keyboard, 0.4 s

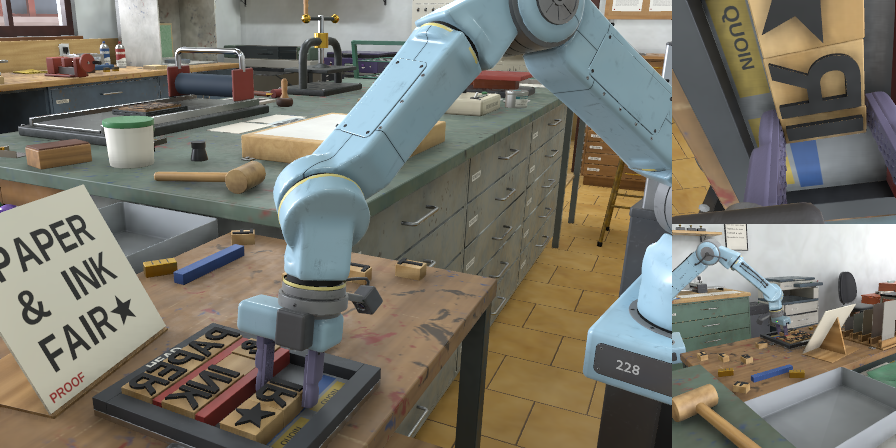R -30 363 579, -8 98 -15, -88 0 47, 45. Base. Camera 388, 0 30 95, 100 0 0

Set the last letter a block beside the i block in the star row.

> d1 r21 w2 e2
